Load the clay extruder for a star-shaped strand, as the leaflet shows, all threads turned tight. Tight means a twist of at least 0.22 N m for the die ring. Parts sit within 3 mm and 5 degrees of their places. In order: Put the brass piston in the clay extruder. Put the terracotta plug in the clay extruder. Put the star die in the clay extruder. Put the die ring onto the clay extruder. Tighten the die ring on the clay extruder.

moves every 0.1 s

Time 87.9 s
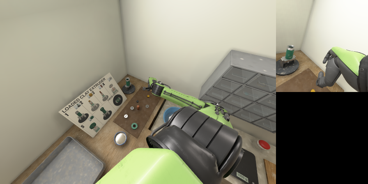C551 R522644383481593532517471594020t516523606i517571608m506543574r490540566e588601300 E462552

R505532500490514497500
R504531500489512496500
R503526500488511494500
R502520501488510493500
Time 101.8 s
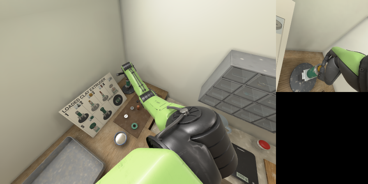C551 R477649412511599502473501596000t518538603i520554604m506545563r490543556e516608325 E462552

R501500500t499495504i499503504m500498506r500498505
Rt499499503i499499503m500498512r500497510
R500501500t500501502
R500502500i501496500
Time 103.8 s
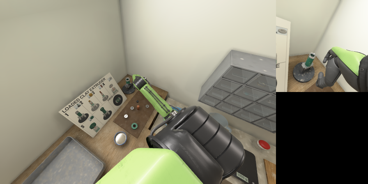C551 R494642387482595527498472596022t516521606i517573607m506543574r490540566e554624300 E462552

R528511459504498515500
R528512457500497514500
R528512457495496511500
R527513457491496508500
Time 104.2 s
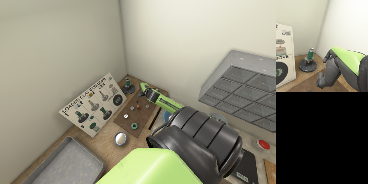C551 R505646370463589527499471596022t516521606i517573607m506543574r490540566e584611290 E462552

R525516457488496506500
R519516464487498507500
R512513476488502510500
R506510486489504512500
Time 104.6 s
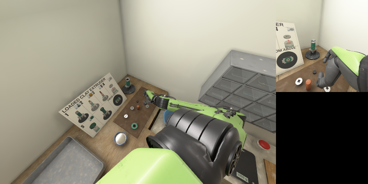C551 R512652356453588512499485599022t516521606i517573607m506543574r490540566e598595290 E462552

R504509493490502513500
R502509495492499514500
R501509496495495514500
R498514494498497513500
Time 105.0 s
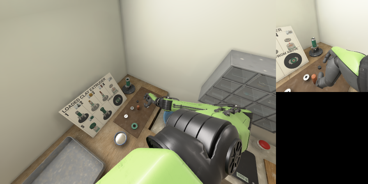C551 R512656351435576501500499600022t516521606i517573607m506543574r490540566e601591290 E462552

R493521492499505510500
R488523492500510507500
R485521495500510503500
R487515498500507501500
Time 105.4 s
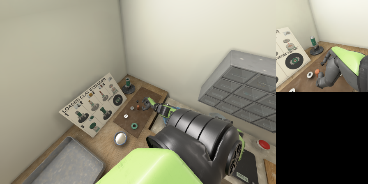C551 R509663349427568506508500600022t516521606i517573607m506543574r490540566e592607275 E462552

hold
hold
R501500500
hold
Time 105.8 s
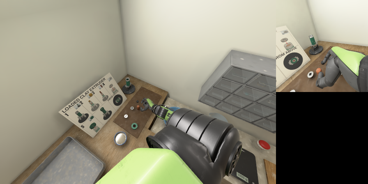C551 R506666349427568509513500599022t516521606i517573607m506543574r490540566e590611273 E462552

R498503500500501499500
R495509502500503500500
R492513504500504500500
R491514505500504500500
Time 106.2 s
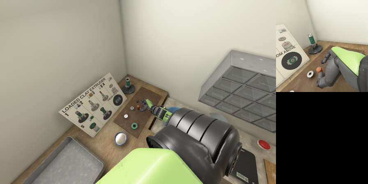C551 R505670350428568512516500599022t516521606i517573607m506543574r490540566e585615270 E462552

R491512504
R492510502500502500500
R493507502t500501500i500499500
R494506501500501500500t500504499i500496499m500500498r500500499
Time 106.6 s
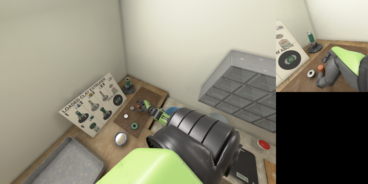C551 R502674351428568514519500598022t516521606i517573607m506543574r490540566e579620268 E462552

R495504501t500501500i500499500m500500499r500500501
R497502500t500504499i500497499m500500499r500500499
Rt500499500i500499500m500500501r500500501
Rt500503499i500496499m500500499r500500499
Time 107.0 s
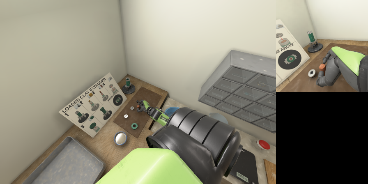C551 R500675352428568514520500598017t516525606i517569607m506543573r490540565e577622267 E462552

Rt501503501i500496501m500500501r500500501
R500500500
Rt501503501i500496501
Ri500495500
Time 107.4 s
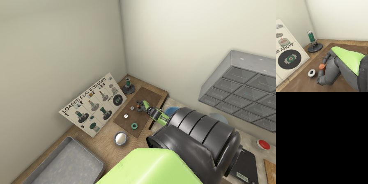C551 R500675351428568514520500598012t517527606i517566608m506543574r490540566e577622267 E462552

Rt500503500
Rt500499499i500499499
Rt500502498i501497498m500500499r500500498
Rt500505497i501494497m500500497r500500497
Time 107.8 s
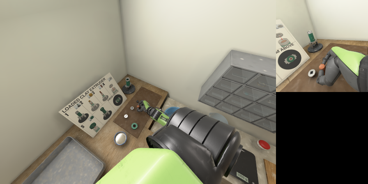C551 R500675352428568514520500598011t517528606i518563608m506543574r490540566e577622268 E462552

Rt501507497
Rt501507498i501492497m500500497r500500497
Rm500500497r500500497
Rm500500497
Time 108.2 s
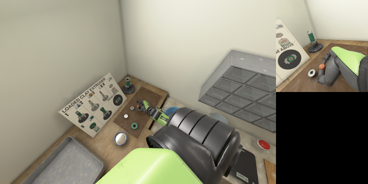C551 R500675352428568514520500598009t518529606i518563608m506543570r490540562e577622268 E462552

Rt500507497m500500497r500500497
hold
Rm500500497r500501497
R501500500
Rm500500497r500501498
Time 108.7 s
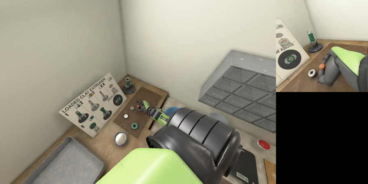C551 R500675352428568514520500598009t518530607i518563608m506543566r490541558e577622268 E462552

hold
hold
R501493500m500501499r500501499
R501484500
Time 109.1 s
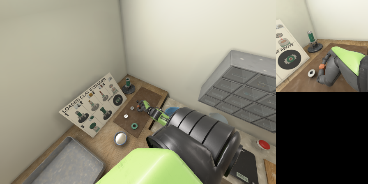C551 R500674352428568514520500598009t518530607i518563608m506544564r490542557e578621268 E462552

R500474501500499500500
R498468503501499500500
R497466507505495498500
R495466512508493497500
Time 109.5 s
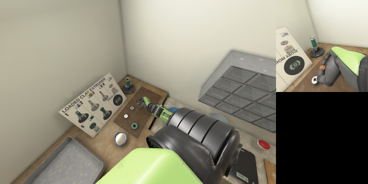C551 R500662353429569514516497599009t518530607i518563608m506544563r490543556e584616273 E462552

R490465521508497497500
R486464531507502499500
R483469537505507501500
R482474542503510502500
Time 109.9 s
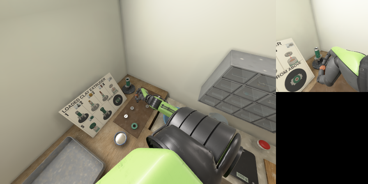C551 R495647365430568522518487598009t518530607i518563608m506544563r490543556e582615283 E462552

R481477544502511502500
R480478545501511502500
R480480546499511502500
R481482546497511503500
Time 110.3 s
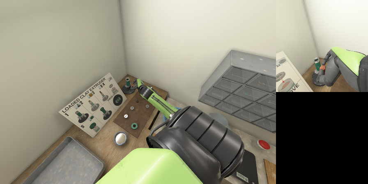C551 R487638384433566534533487593009t518530607i518563608m506544563r490543556e563623293 E462552

R483486542495511503500
R486490539492511502500
R487493537492509501500
R486496537494507500500
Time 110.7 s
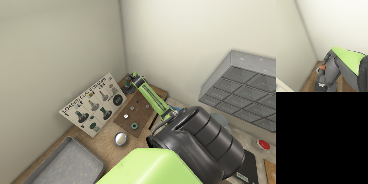C551 R480634402436567537548497588009t518530607i518563608m506544563r490543556e544623305 E462552

R488499533496504500500
R491500526
R496500514
R500499504
